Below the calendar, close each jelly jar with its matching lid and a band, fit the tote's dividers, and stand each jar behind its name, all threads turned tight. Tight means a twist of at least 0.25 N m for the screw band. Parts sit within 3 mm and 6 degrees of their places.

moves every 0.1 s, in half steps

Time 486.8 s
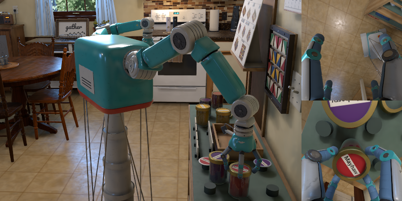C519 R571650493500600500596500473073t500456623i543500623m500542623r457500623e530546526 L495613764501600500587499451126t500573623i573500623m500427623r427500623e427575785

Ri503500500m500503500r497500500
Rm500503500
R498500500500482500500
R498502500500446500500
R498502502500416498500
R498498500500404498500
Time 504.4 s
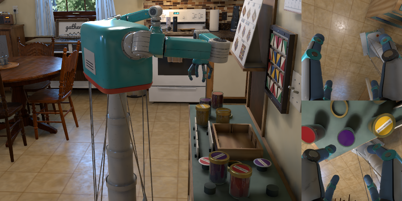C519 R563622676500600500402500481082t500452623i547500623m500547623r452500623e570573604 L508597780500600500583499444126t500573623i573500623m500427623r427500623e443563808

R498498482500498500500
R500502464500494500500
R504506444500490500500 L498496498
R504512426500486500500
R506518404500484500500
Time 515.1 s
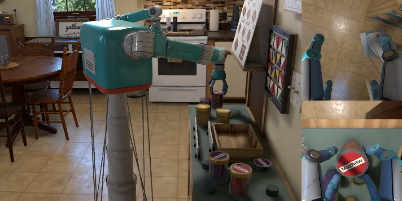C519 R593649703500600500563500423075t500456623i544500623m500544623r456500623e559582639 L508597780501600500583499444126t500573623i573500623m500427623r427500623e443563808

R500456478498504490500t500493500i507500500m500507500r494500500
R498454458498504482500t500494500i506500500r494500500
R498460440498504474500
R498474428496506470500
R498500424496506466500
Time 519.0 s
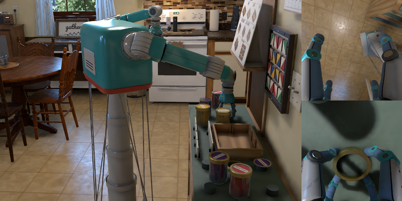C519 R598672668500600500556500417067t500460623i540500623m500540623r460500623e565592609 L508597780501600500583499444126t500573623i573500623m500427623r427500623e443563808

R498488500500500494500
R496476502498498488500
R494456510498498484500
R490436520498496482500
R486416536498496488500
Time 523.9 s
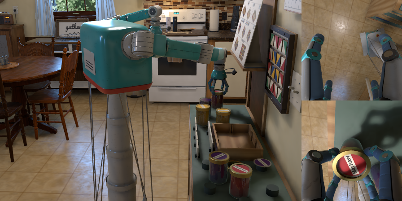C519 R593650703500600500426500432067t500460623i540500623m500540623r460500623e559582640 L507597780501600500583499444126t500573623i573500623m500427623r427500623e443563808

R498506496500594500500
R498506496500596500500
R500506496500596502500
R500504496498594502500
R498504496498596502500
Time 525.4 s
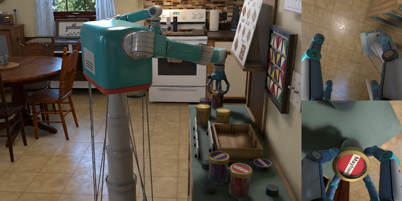C519 R593651703501600500504500600066t500460623i540500623m500540623r460500623e559583640 L508597780501600500583499444126t500573623i573500623m500427623r427500623e443563808

hold
hold
R498498500500500500500t500506500i491500499m500491499r509500499
Rt500499500i499500500m500499500r500500501
Rt500499500i501500500m500501500r499500500
R498498498t500498500i502500500m500503500r497500500
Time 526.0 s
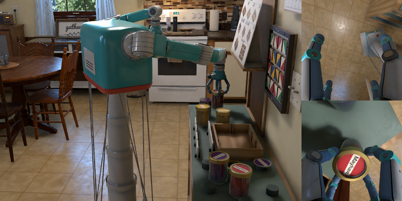C519 R593650703501600500504500600070t500458623i541500623m500541623r458500623e559583640 L508597780501600500583499444126t500573623i573500623m500427623r427500623e443563808

Rt500497500i504500500m500504500r497500500
Rt500497500r497500500
Ri503500500m500503500
hold
R498498500500482500500t500499500
R498502498500448500500i501500500
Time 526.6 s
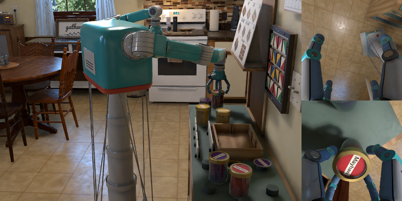C519 R593651703500600500499500600077t500455623i545500623m500545623r455500623e559583640 L508597780501600500583499444126t500573623i573500623m500427623r427500623e443563808

R496502498500420500500
R498498498500410500500
R498496500502406500500
R498496500502406498500
R498496500500406498500
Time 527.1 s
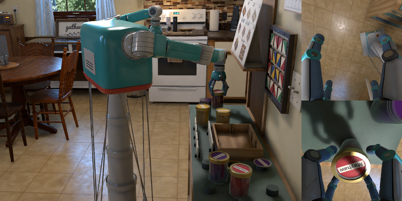C519 R593651702500600500426500567078t500454623i545500623m500545623r455500623e559583640 L508597780501600500583499444126t500573623i573500623m500427623r427500623e443563808

R500496500500406500500
R498496500500406500500
R498496498502406498500
R500496498502406498500
R500496498500406500500
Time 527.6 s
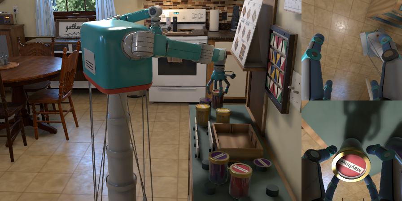C519 R593651702500600500401500484078t500454623i545500623m500545623r455500623e559582640 L508597780501600500583499444126t500573623i573500623m500427623r427500623e443563808

R498496500500406500500
R498496500500406500500
R498496498500406498500
R498496498500406498500
R498496500502406500500
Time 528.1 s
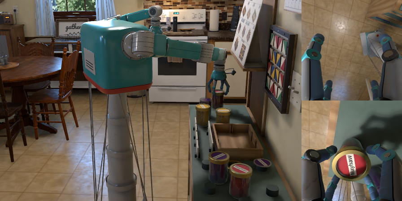C519 R593651702500600500450500413078t500454623i545500623m500545623r455500623e559581640 L508597780501600500583499444126t500573623i573500623m500427623r427500623e443563808

R498496500502406500500
R500496500500406500500
R500496500500406500500
R498496500502404500500
R498496498502404498500
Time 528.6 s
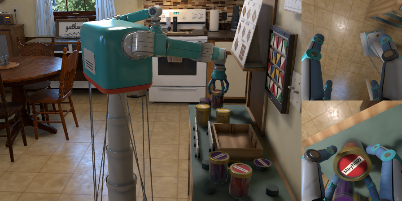C519 R593650703500600500536500407078t500454623i545500623m500545623r455500623e559581640 L508597780501600500583499444126t500573623i573500623m500427623r427500623e443563808

R500496498500406498500
R500496498500406500500
R498496500500408500500
R498496500502408500500
R498496500502412500500
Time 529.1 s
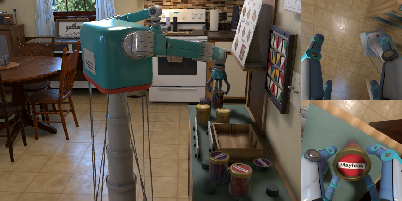C519 R593650703500600500595500469078t500454623i545500623m500545623r455500623e559580640 L508597780501600500583499444126t500573623i573500623m500427623r427500623e443563808

R498496498500422500500
R498496498500444500500t500505500i495500500m500495500r505500500
R498496500500474500500
Rt500505500i495500500r505500500
Rt500505500i495500500m500495500r505500500
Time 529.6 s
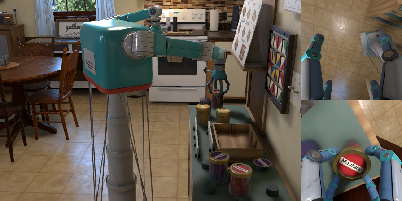C519 R593650703500600500600500510069t500459623i542500623m500542624r458500623e559580641 L508597780501600500583499444126t500573623i573500623m500427623r427500623e443563808

Rt500503499m500495499r505500499
Rt500511498i484500497m500484497r516500497
Rt500518495i475500493m500474492r526500492
Rt500520495i472500491m500471491r529500491
Rt500519495
Ri473500492
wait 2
R498500500500522500500
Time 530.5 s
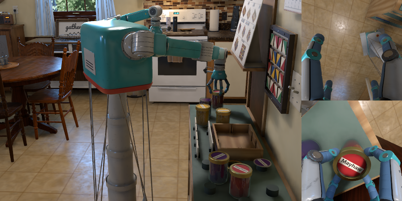C519 R593650703500600500600500510066t500461623i540500623m500540623r460500623e559580641 L508597780501600500583499444126t500573623i573500623m500427623r427500623e443563808

R498506500500558500500
R498510500500584500500
R498514500498592500500
R500516500498594500500
R500518498498594500500
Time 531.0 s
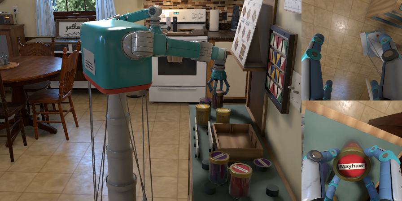C519 R593651703500600500581500442066t500461623i540500622m500540623r460500623e558580642 L507597780501600500583499444126t500573623i573500623m500427623r427500623e443563808

R498518498500594500500
R500520498500596502500
R500520498498596502500
R498520498498594502500
R500520498498594502500
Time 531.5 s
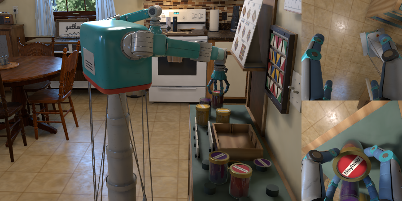C519 R593651703500600500507500400066t500461622i540500622m500540623r460500623e558581642 L507597780501600500583499444126t500573623i573500623m500427623r427500623e443563808

R500520498498594502500
R500520498498594500500
R500520496498594502500
R500520496498594502500
R498520496498596502500
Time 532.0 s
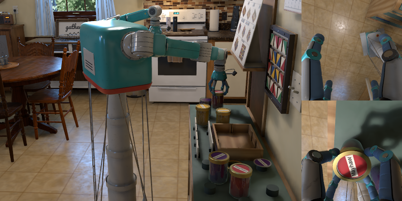C519 R593651703501600500428501431066t500461622i540500622m500540623r460500623e558581642 L507597780501600500583499444126t500573623i573500623m500427623r427500623e443563808

R498522496498596502500
R498520496500594502500
R498520496500594502500
R498522496498594504500
R498522496498596504500
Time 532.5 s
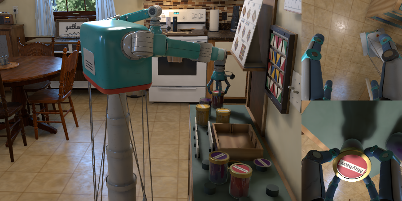C519 R593651703501600500401501512066t500461622i540500622m500540623r460500623e558581642 L507597780501600500583499444126t500573623i573500623m500427623r427500623e443563808

R498520496498596502500
R498520494500594502500
R498520494500594502500
R498522496500594502500
R498520496498594502500
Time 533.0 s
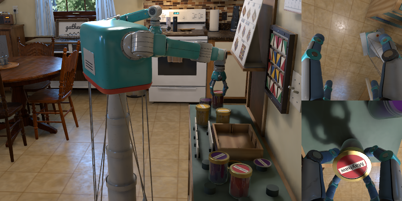C519 R593652703501600500446500584066t500461622i540500622m500540623r460500623e558581641 L507597780501600500583499444126t500573623i573500623m500427623r427500623e443563808

R498520496500594504500
R498522496500592502500
R496520496500562502500
R496520496
R502500500500488500500
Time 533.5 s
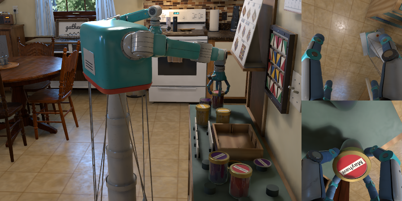C519 R593652703501600500503500600066t500461622i540500622m500540623r460500623e558581641 L507597780501600500583499444126t500573623i573500623m500427623r427500623e443563808

hold
hold
hold
hold
R500498500500500500500
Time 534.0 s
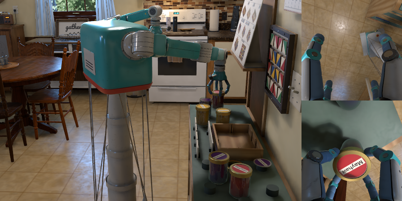C519 R594651703501600500497500600066t500461622i540500622m500540623r460500623e558581642 L508597780501600500583499444126t500573623i573500623m500427623r427500623e443563808

hold
hold
hold
R498498500500500500500
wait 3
Rt500514497i479500495m500479495r521500495
Rt500505499i493500499m500493499r507500499
Rt500499500i501500500m500501500r499500500
Rt500498500i502500500m500502500r498500500
Rt500497500i503500500m500503500r497500500
Rt500496500i504500500m500504500r496500500
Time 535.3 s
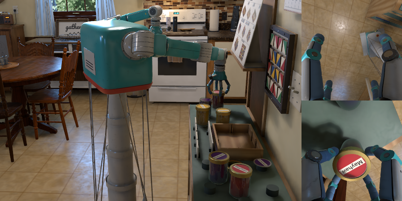C519 R594651703501600499497501600071t500458623i542500622m500542623r458500623e558581642 L508597780501600500583499444126t500573623i573500623m500427623r427500623e443563808

Rt500494500i506500500m500505500r494500500
R500496498i504500500
Rt500497500r497500500
hold
R498494498
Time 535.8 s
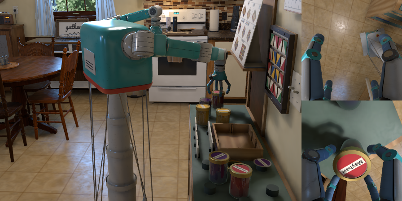C519 R594651703500600499496501600081t500452623i547500623m500547623r452500623e558581642 L508597780501600500583499444126t500573623i573500623m500427623r427500623e443563808

R498484498
R498472494502500498500
R496462478502498498500
R494458454500496496500t500501500m500500501r501500500
R490460426498496496500
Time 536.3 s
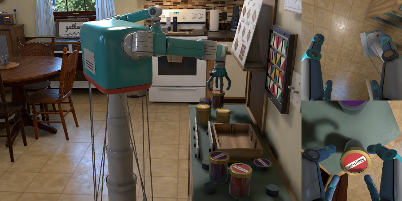C519 R593644698503600500495500600082t500452623i547500623m500547623r452500623e564577632 L508597780501600499583499444126t500573623i573500623m500427623r427500623e443563808

R484468404498496498500m500499500
R482478388500494498500i500500501m500499500
R482486378500494498500
R480492374498496498500
R480496374498498498500
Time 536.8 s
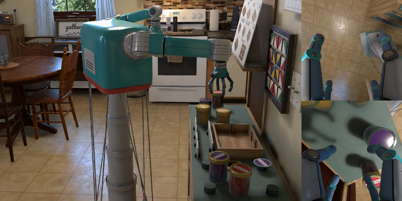C519 R589639668506600500491501600080t500453623i547500623m500547623r453500623e570571599 L508597780500600499583499444126t500573623i573500623m500427623r427500623e443563808

R480502374
R484504374500496500500
R488504376
R490504376498498498500
R494504376498498498500
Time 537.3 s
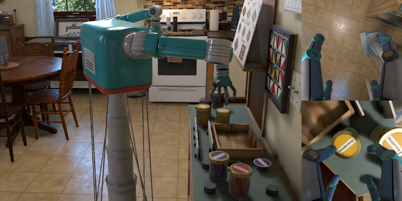C519 R586640633507600499489501599080t500453623i547500623m500547623r453500623e562566567 L508597780500600499583499444126t500573623i573500623m500427623r427500623e443563808

R500504376
R504504376500498498500e440462420
R508504376500496498500
R512504376
R516504376500498498500
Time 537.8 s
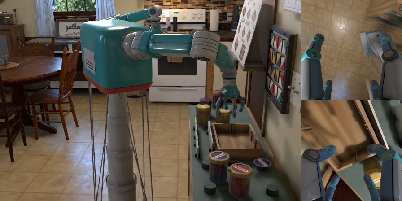C519 R587642599509600499486502599080t500453623i547500623m500547623r453500623e545557546 L508597780501600500583499444126t500573623i573500623m500427623r427500623e443563808

R522502376
R524504378498498498500
R528504380
R530506380500498498500
R530510378500496496500
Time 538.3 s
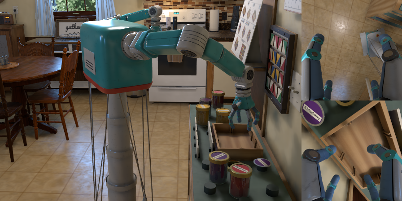C519 R595644566510599499484502599080t500453623i547500623m500547623r453500623e534552538 L508597780501600499583499444126t500573623i573500623m500427623r427500623e443563808

R528516380500494496500
R526524388498494496500
R526532400498494494500
R520540422498494494500
R512544444498494494500
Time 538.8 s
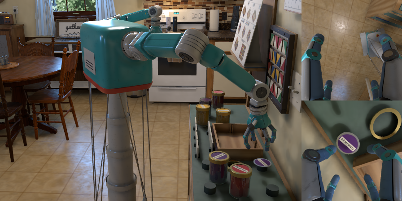C519 R602652537514599499479504598080t500453623i547500623m500547623r453500623e535557538 L508597780501600500583499444126t500573623i573500623m500427623r427500623e443563808

R506538470498494496500
R502528486498494496500
R500516496
hold
hold
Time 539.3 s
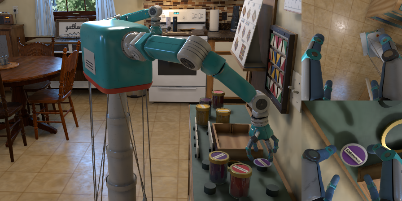C519 R603659533517599498476506597080t500453623i547500623m500547623r453500623e536562538 L508597780501600500583499444126t500573623i573500623m500427623r427500623e443563808

hold
R500502498500500506500t500502501i498500500m500498500r503500501e514504510
R502508498500500510500i497500500m500497500e520512514
R504512500502500514500t500501500i499500500m500498500r502500500e518524514
R500514500502500518500t500502500i497500500m500497500r503500500
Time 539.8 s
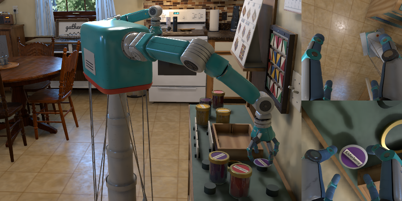C519 R603661533508600499475503597077t500455623i545500623m500545623r456500623e540565541 L508597780501600500583499444126t500573623i573500623m500427623r427500623e443563808

R500512498502500516500i498500500m500499500r501500500
R500510500502500512500t500502500i497500500m500497500r503500500
R500514500500500508500t500501500i499500500m500500499r499500500
R500518500m500501500r499500500
R498516498m500501500r499500500
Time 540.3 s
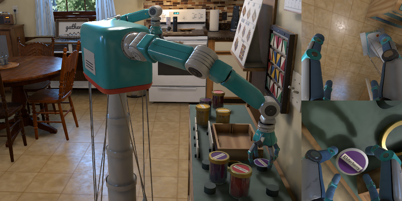C519 R603666533500600500475500597074t500456623i543500623m500543623r456500623e544571544 L508597780501600500583499444126t500573623i573500623m500427623r427500623e443563808

R498510498
hold
hold
Rt500504500i496500500m500496500r504500500
Rt500505500i495500500m500495500r505500500
Rt500505500m500495500
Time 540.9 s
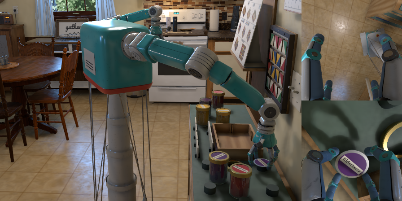C519 R603667533500600500475500597067t500460623i540500623m500541623r459500623e544573545 L508597780501600500583499444126t500573623i573500623m500427623r427500623e443563808

Rt500505500i495500500m500495500r505500500
Rt500502500m500497500
Ri497500499
hold
R498498500r502500499
hold
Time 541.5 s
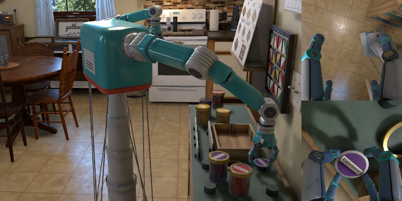C519 R603667533500600500475500597064t500462623i538500623m500539623r461500623e544573545 L508597780501600500583499444126t500573623i573500623m500427623r427500623e443563808

hold
R498482502500496500500
R496466508500490500500
R490450522500480500500
R484440538500468500500i498500500
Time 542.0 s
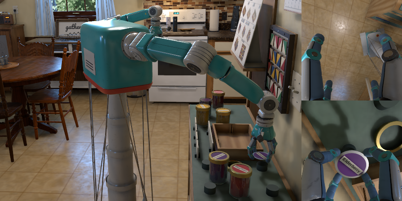C519 R602659536500600499465501594064t500462623i538500623m500539623r461500623e542567543 L508597780501600500583499444126t500573623i573500623m500427623r427500623e443563808

R478432560500454500500
R472434580500442500500
R468444596502434500500
R466456604502430500500
R464468608500428500500
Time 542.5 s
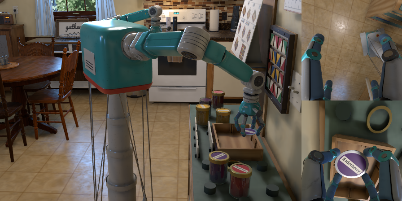C519 R594645561501600500419500558064t500462623i538500623m500539623r461500623e536554539 L508597780501600500583499444126t500573623i573500623m500427623r427500623e443563808

R464480612500428500500
R464486616500430502500
R464490618500430502500
R466494616502430500500r502500500
R468494614502430500500e540516530
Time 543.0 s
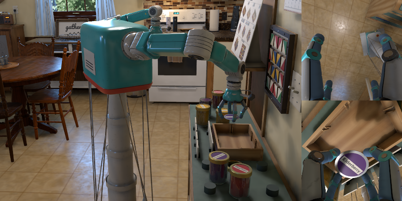C519 R585643593500600500400500494064t500462623i538500623m500539623r461500623e541556543 L508597780501600500583499444126t500573623i573500623m500427623r427500623e443563808

R468492616500430500500e548520540
R470492618500428500500e554526550
R470494616502428500500e554528556
R472492616502430500500
R474492616500430500500
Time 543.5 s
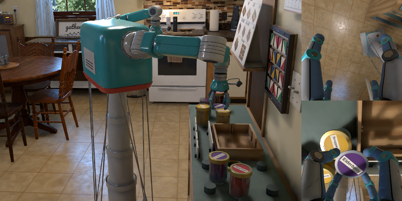C519 R577641625500600500426500433064t500462623i538500623m500539623r461500623e555562557 L508597780501600500583499444126t500573623i573500623m500427623r427500623e442563808

R476492618500428500500
R476492618502428500500
R476492616502430500500e542518602
R478492610500434498500e534512600
R480492604500436498500e526508600
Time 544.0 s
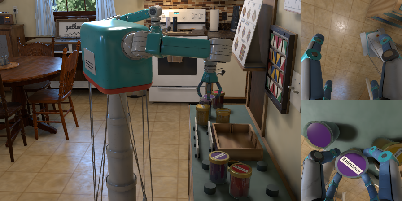C519 R571640657500600500483500401064t500462623i538500623m500539623r461500623e568569583 L508597780501600500583499444126t500573623i573500623m500427623r427500623e443563808

R482494588502446500500
R486496568502458500500
R490494550502468500500
R492496532500478500500
R494496516
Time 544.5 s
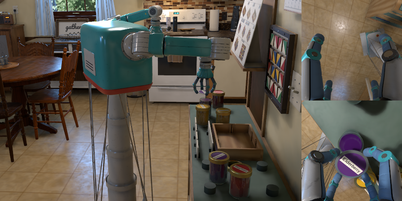C519 R568639672500600500516500401064t500462623i538500623m500539623r461500623e570570600 L508597780501600500583499444126t500573623i573500623m500427623r427500623e443563808

hold
hold
hold
R506506508
R512516516
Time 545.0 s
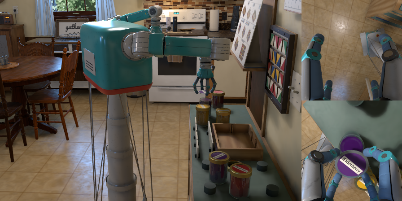C519 R569640673500600500516500401064t500462623i538500623m500539623r461500623e570570602 L508597780501600500583499444126t500573623i573500623m500427623r427500623e443563808

R512524520
R510530518
R508532510
R504530504
R500522502
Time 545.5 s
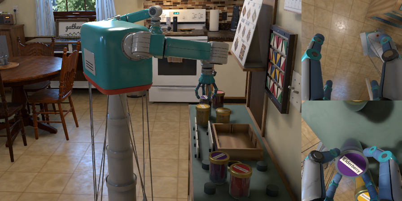C519 R572649677500600500515500401064t500462623i538500623m500539623r461500623e570576606 L508597780501600500583499444126t500573623i573500623m500427623r427500623e443563808

R498514500
hold
hold
R498498500
hold
